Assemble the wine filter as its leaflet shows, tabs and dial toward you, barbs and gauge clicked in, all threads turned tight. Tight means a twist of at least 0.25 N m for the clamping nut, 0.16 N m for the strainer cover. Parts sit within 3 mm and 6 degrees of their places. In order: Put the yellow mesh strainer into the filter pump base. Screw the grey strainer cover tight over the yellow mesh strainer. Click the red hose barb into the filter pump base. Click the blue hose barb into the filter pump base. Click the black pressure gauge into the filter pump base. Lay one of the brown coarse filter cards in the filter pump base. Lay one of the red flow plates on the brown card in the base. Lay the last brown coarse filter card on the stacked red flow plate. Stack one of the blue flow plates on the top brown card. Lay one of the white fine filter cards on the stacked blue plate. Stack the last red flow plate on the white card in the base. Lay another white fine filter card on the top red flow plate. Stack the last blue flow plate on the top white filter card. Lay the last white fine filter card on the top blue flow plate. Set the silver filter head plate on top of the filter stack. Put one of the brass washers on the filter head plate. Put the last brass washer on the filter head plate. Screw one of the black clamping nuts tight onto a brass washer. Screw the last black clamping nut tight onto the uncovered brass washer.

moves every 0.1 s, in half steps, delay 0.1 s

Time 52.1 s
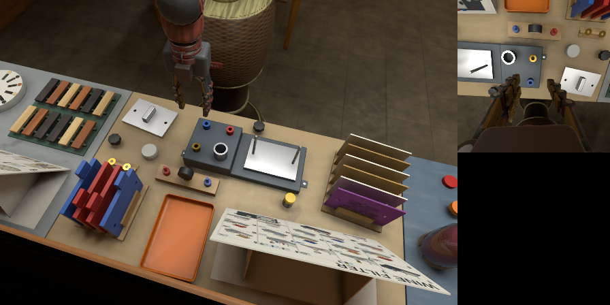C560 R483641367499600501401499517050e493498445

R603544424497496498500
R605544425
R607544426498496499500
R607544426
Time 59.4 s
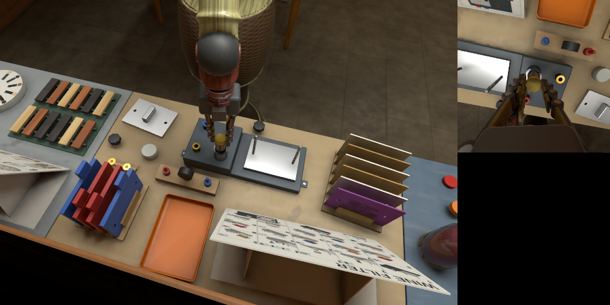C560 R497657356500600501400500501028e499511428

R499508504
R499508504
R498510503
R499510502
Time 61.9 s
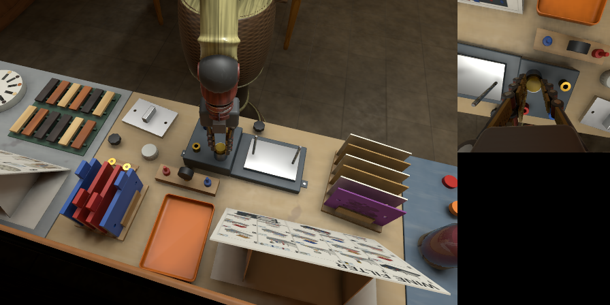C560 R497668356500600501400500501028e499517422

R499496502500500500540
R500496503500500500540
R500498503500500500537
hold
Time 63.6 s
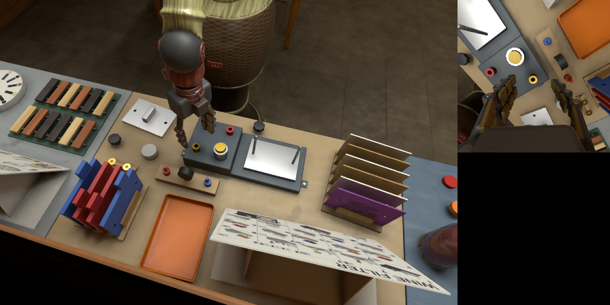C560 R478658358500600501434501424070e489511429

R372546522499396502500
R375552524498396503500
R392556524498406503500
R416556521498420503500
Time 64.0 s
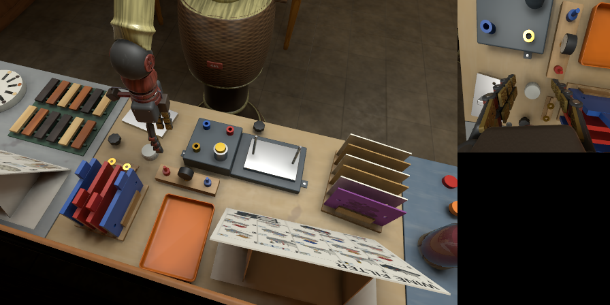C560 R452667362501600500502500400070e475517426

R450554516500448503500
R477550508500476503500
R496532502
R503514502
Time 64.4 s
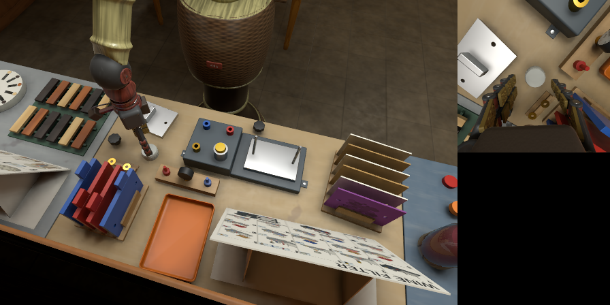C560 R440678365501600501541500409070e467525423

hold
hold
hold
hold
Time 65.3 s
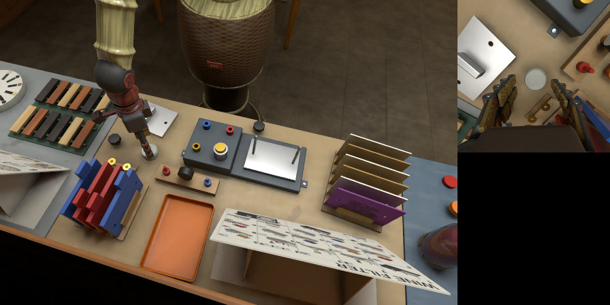C560 R440681365500600500541500409070e466526422

hold
R501512498
R503528495498498499500
R503536495
R501528498
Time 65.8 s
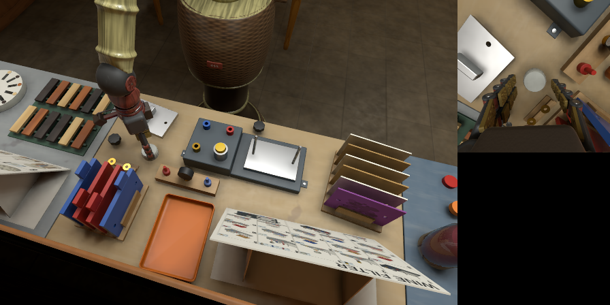C560 R441684365500600500541500409070e466529421

R500516503499500502500
hold
hold
hold
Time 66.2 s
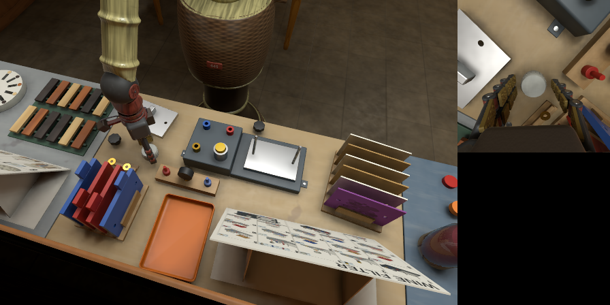C560 R441688364500600500541500409070e465531419

hold
R500496500500500500472
hold
hold
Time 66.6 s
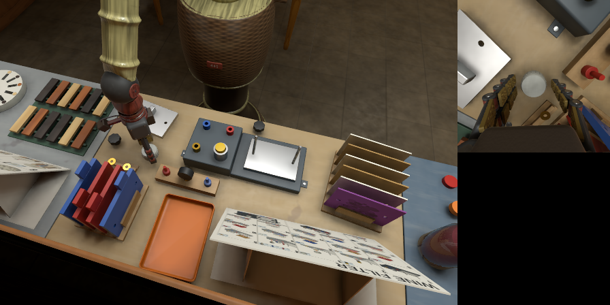C560 R441688364500600500541500409070e465531419

hold
hold
hold
hold
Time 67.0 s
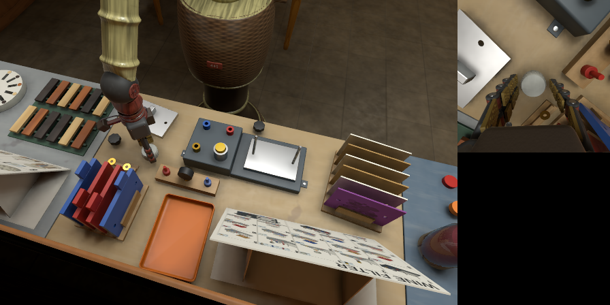C560 R441688364500600500541500409059e465531419

hold
hold
hold
R500492503500500500504
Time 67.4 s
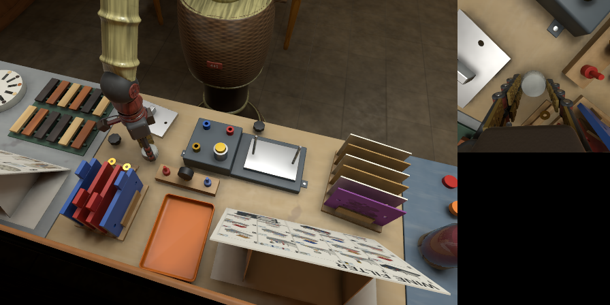C560 R441688364500600500541500409049e465531419

R503468502500494500500
R509440504500486500500
R527420510500476500500
R549420518500468500500
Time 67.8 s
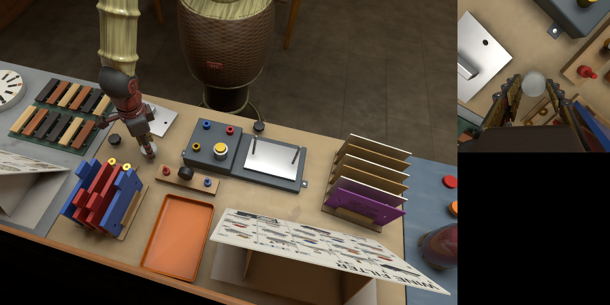C560 R441683364500600500545500411049e467527421

R572432527502464501500
R588446531503462500500
R600460529503464500500
R604466520501464498500
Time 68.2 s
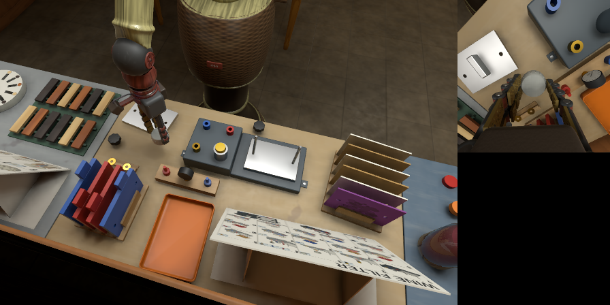C560 R454669369499600500565500424049e477515429

R604468503501464498500
R601466486501462498500
R595466470501462498500
R592464457501462498500
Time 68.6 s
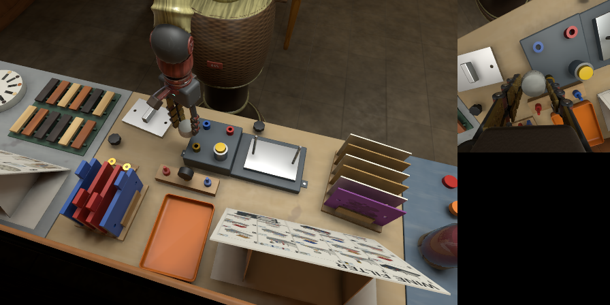C560 R475662369499600500582501443049e488510433

R584464451500464497500
R576468451500466497500
R555486463500474497500
R532508476500484497500
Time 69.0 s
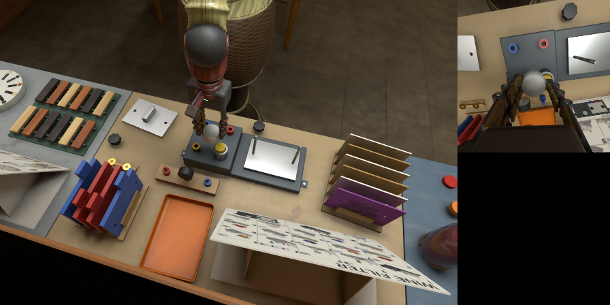C560 R493656360499600501594501466049e497509431

R511526491
R502528497
R500518503500500500500
hold
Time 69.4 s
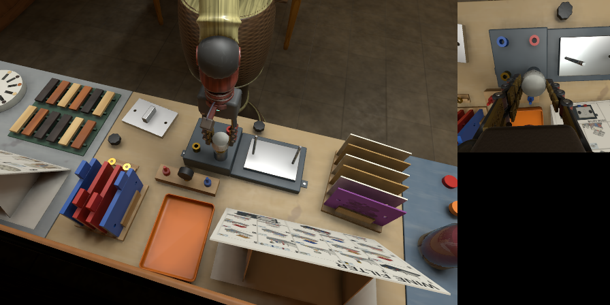C560 R497660356500600501596500473049e499512427

hold
hold
hold
hold
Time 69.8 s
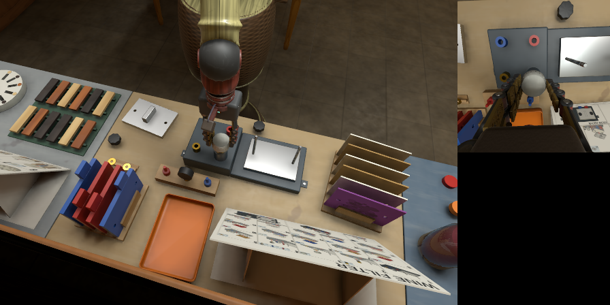C560 R497661356500600501596501473049e499513427

hold
hold
R496496502
R495496504
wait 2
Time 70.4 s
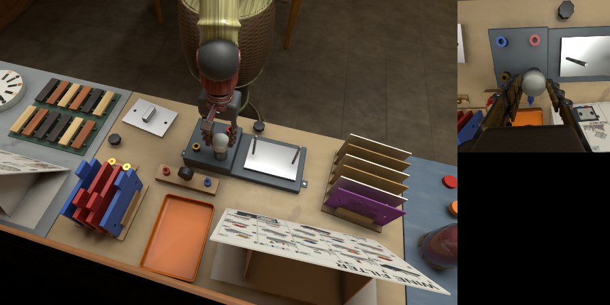C560 R497661356500600501596501473049e499513427

hold
R499498502
R500504500
R500508500
R502508501
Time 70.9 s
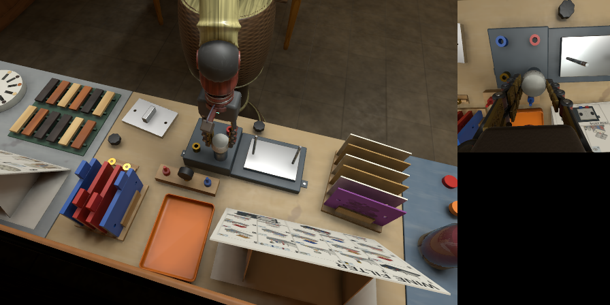C560 R497662356500600501596501473049e499513426

R499508502
R499508502
R498508503
R499508502
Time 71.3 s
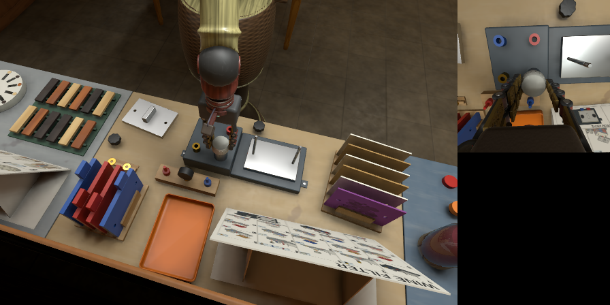C560 R497664356500600501596501473049e499515425

R498508503
R499508502
R500506503
R498496503
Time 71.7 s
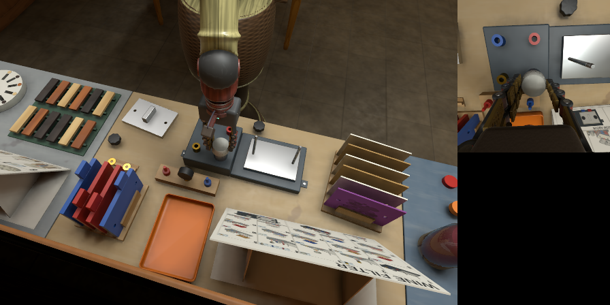C560 R497666356500600501596501473049e499516424

hold
hold
hold
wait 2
R500496503500546500500
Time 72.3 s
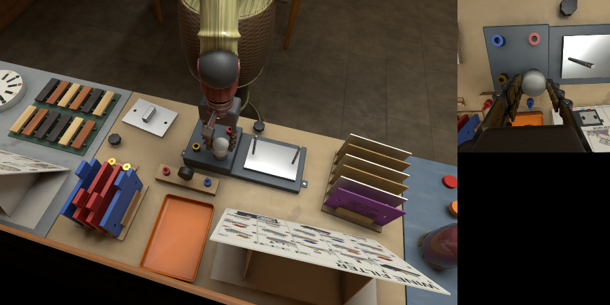C560 R497666356500600501596500473049e499516424

R500496503500592500500
R500496503500616500500
R500496503501618498500
R500496503501618498500
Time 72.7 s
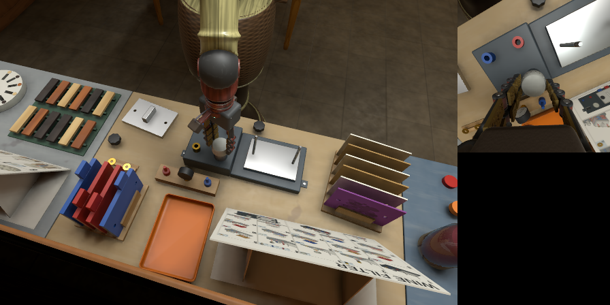C560 R497666356500600501571501430049e499516424

R500496503501618498500
R500496503500618497500
R500496503500620497500
R500496503500620497500
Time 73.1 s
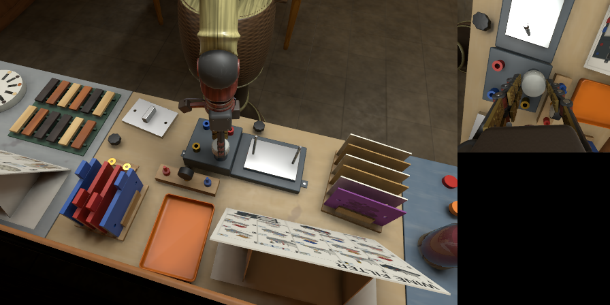C560 R497666356500600500496500400049e499516424

R500496503500618497500
R499496502500618497500
R499496502500618497500
R499496502500618497500
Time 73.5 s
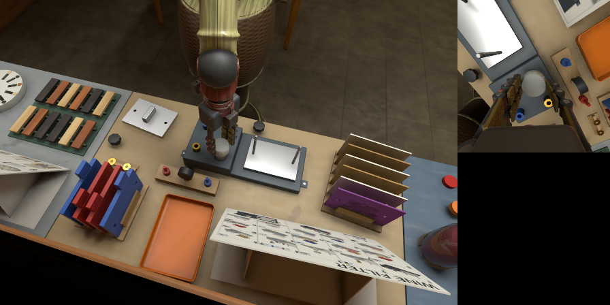C560 R497666356500600500423500436049e499515424

R499496502500618497500
R499496502500618497500
R499496502500618497500
R499496502500620497500
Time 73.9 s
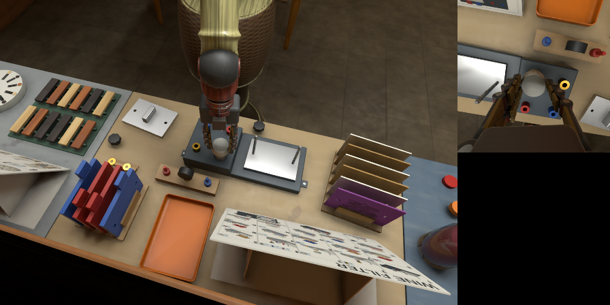C560 R497666356499600499401499513049e499516424

R499496502498620496500
R499496502498618496500
R499496502498618496500
R499496502497618498500
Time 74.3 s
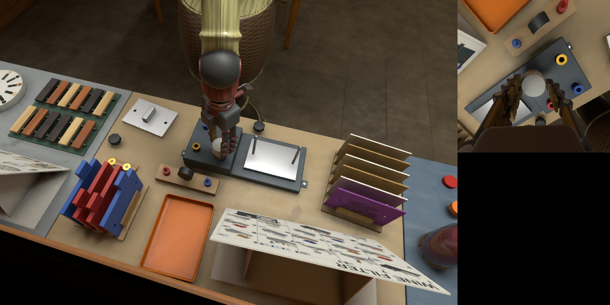C560 R497666356499600500443499582049e499516424

R499496502497618498500
R499496502498618499500
R499496502498618499500
R499496502498618499500
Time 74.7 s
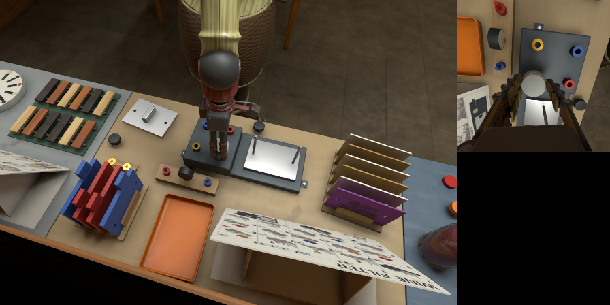C560 R497666356499600501522500597049e499516424

R499496502498620499500
R499496502498620499500
R499496502498610499500
R499496502500572500500
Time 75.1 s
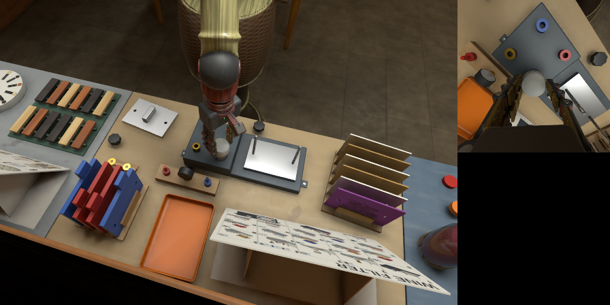C560 R497666356499600501587500549049e499516424

hold
hold
hold
R499496502498500499511
hold
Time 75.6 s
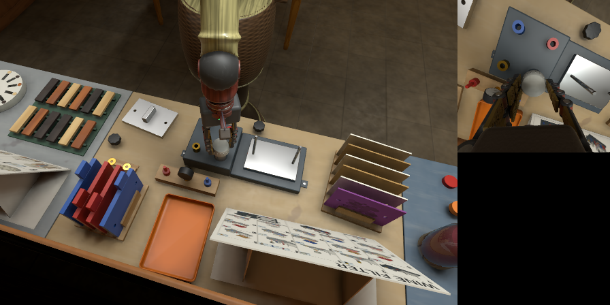C560 R497667356499600501598500519049e499516424

hold
hold
hold
R498498506
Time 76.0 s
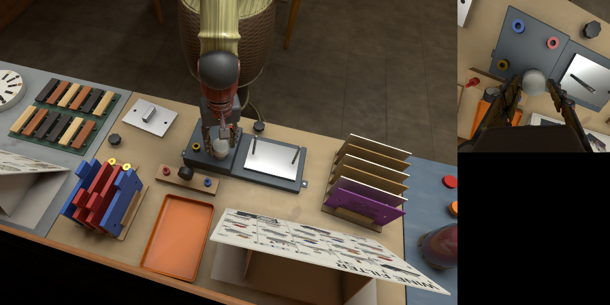C560 R497666356500600501598500519058e499516424

R498498506500474500500
R499498504499428502500
R499496502499390502500
R499496502500376500500
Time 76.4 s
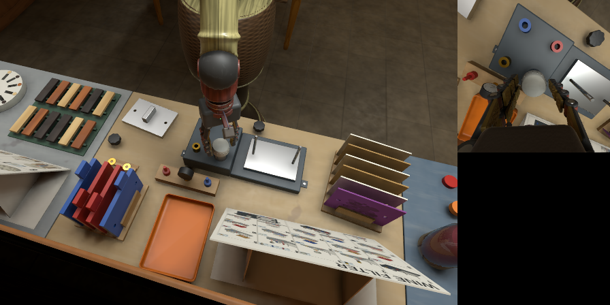C560 R497667356499600500592500539060e499516424

R499496502500376500500
R498496503500376500500
R499496504500376500500
R499496502500376500500
